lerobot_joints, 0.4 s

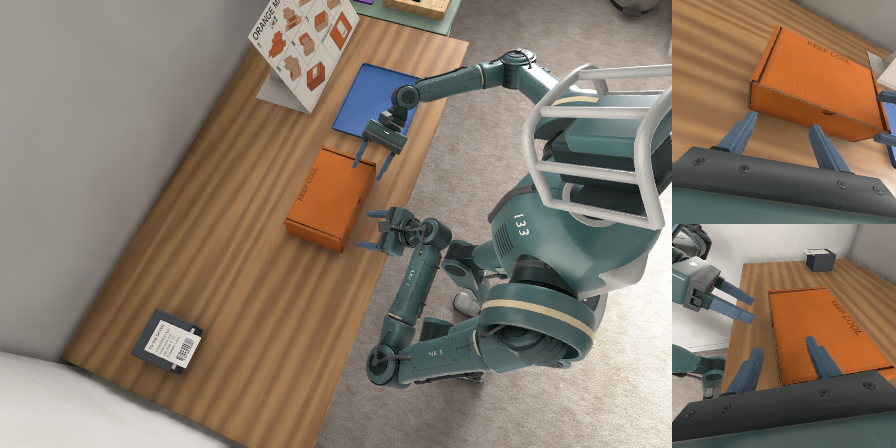R joints 43 53 -54 100 116 -47 -76, 476 -109 107, 17 88 -44, 97 -8 21, 60. L joints 45 26 -79 127 -1 -97 87, 422 39 79, 78 -6 -63, 3 -99 13, 73. Torso joints 373. Base. Camera 266 474 1171, 20 -35 -91, -93 -37 -6
{"right_j1.pos": 42.9, "right_j2.pos": 52.6, "right_j3.pos": -54.5, "right_j4.pos": 100.0, "right_j5.pos": 115.7, "right_j6.pos": -47.1, "right_j7.pos": -76.2, "right_grip.pos": 54, "left_j1.pos": 44.9, "left_j2.pos": 25.6, "left_j3.pos": -79.4, "left_j4.pos": 126.9, "left_j5.pos": -1.0, "left_j6.pos": -97.4, "left_j7.pos": 87.5, "left_grip.pos": 66, "t1.pos": 373.2, "forward.pos": 0.0, "left.pos": 0.0, "turn_left.pos": 0.0}

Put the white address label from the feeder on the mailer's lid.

{"right_j1.pos": 47.4, "right_j2.pos": 52.8, "right_j3.pos": -55.9, "right_j4.pos": 100.2, "right_j5.pos": 113.1, "right_j6.pos": -48.6, "right_j7.pos": -69.3, "right_grip.pos": 40, "left_j1.pos": 36.9, "left_j2.pos": 50.3, "left_j3.pos": -69.0, "left_j4.pos": 135.9, "left_j5.pos": -3.8, "left_j6.pos": -75.8, "left_j7.pos": 104.3, "left_grip.pos": 56, "t1.pos": 373.7, "forward.pos": -0.1, "left.pos": 0.0, "turn_left.pos": 0.0}
